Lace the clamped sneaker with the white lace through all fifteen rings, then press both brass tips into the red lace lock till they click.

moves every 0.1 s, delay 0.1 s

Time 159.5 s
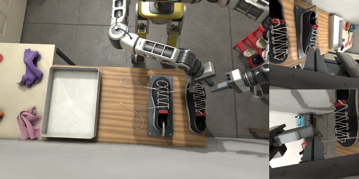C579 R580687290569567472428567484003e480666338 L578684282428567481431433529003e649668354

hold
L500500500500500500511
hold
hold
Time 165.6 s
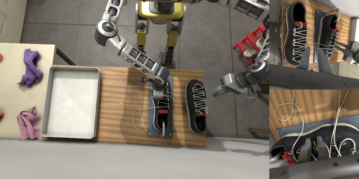C579 R522730283498596472506528596004e466663341 L584698279448581474415453523020e649666355

hold
hold
hold
R490498501
R480494503
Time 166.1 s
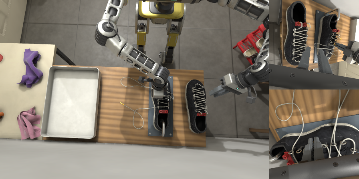C579 R520730283498596472506528596003e465663341 L585698279448581474415453523020e649666355

R472485503500500501500
R469475502498499504500
R466462505492496515500
R463452509485493526500e494459519
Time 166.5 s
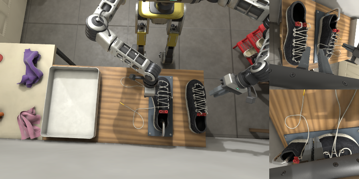C579 R507719285490594467500534594003e456656347 L584698279448581474415453523020e649666355

R462445511481492532500e498455523
R461442511480491534500e498458525
R460442511480491534500e497463527
R460442511481492532500e492468530
